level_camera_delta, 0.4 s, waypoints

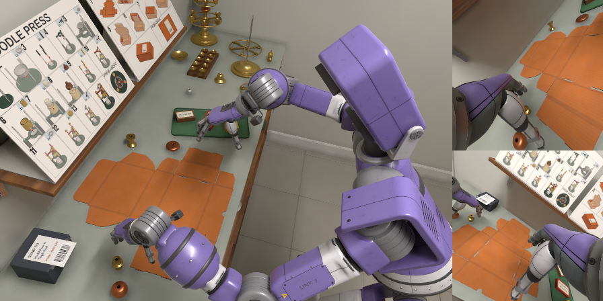R 36 704 763, 0 100 0, -97 0 26, 96, tips 15 -12 123, 21 106 124, 4 106 125, -13 107 122. L -173 897 521, 4 100 -8, 76 -9 -64, 96, tips 15 12 123, 21 -106 124, 4 -106 125, -13 -107 122. Base. Camera 1000, 6 69 72, 100 -8 0

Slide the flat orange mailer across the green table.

R500500500 L497511530494510503500 B500500500
